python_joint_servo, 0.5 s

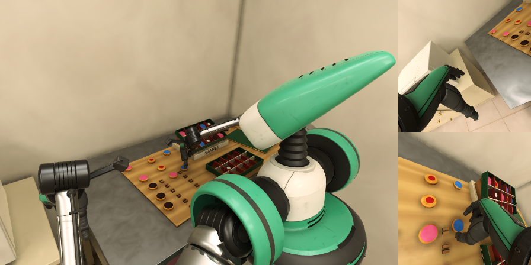R joints 108 26 -111 92 58 -76 101, 600 -94 51, 0 0 -100, 89 -45 0, 31, tips 15 15 125, 15 79 125, 7 44 74, -10 40 66, -21 39 59. L joints -26 60 77 132 85 -97 13, 334 428 247, 0 0 -100, -100 0 0, 96, tips 15 12 123, 21 -106 124, 4 -106 125, -13 -107 122, -28 -104 102. Torso joints 203. Base. Camera -135 485 689, 66 -60 -45, -65 -76 6
right.servo_j([1.880, 0.462, -1.943, 1.606, 1.015, -1.323, 1.763])
right.gripper.move(0.031)
right.move_thumb(0.015, 0.015, 0.125)
right.move_index(0.015, 0.079, 0.125)
right.move_middle(0.007, 0.044, 0.074)
right.move_ring(-0.010, 0.040, 0.066)
right.move_little(-0.021, 0.039, 0.059)
left.servo_j([-0.451, 1.048, 1.347, 2.311, 1.487, -1.698, 0.230])
left.gripper.move(0.096)
left.move_thumb(0.015, 0.012, 0.123)
left.move_index(0.021, -0.106, 0.124)
left.move_middle(0.004, -0.106, 0.125)
left.move_ring(-0.013, -0.107, 0.122)
left.move_little(-0.028, -0.104, 0.102)
torso.move(0.203)
base.move(0.000, 0.000, 0.000)

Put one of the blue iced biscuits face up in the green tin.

right.servo_j([1.843, 0.460, -1.956, 1.600, 0.976, -1.301, 1.790])
right.move_thumb(0.016, 0.014, 0.125)
right.move_little(-0.021, 0.040, 0.059)
